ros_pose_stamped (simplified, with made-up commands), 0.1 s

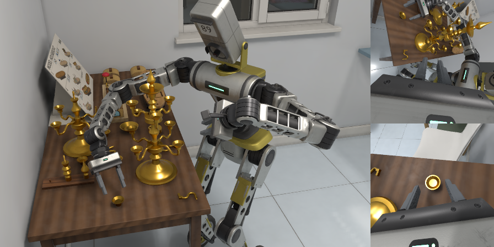R 577 -105 842, 17 65 -74, 97 -25 0, 64. L 409 185 1136, -12 -79 -61, -66 -39 64, 24. Base. Camera 1222 833 1743, -64 -58 -50, -67 75 -1
right_pose: {position: {x: 0.5766, y: -0.1050, z: 0.8422}, orientation: {x: -0.739, y: -0.571, z: -0.285, w: 0.217}}
right_gripper: {position: 0.0635}
left_pose: {position: {x: 0.4092, y: 0.1848, z: 1.1358}, orientation: {x: 0.827, y: -0.345, z: 0.105, w: 0.431}}
left_gripper: {position: 0.0243}
base: {forward: 0.0000, left: 0.0000, turn_left: 0.000}

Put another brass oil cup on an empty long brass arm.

right_pose: {position: {x: 0.5775, y: -0.1025, z: 0.8400}, orientation: {x: -0.738, y: -0.572, z: -0.284, w: 0.218}}
left_pose: {position: {x: 0.4092, y: 0.1849, z: 1.1357}, orientation: {x: 0.827, y: -0.344, z: 0.105, w: 0.431}}
base: {forward: -0.0001, left: 0.0000, turn_left: 0.000}
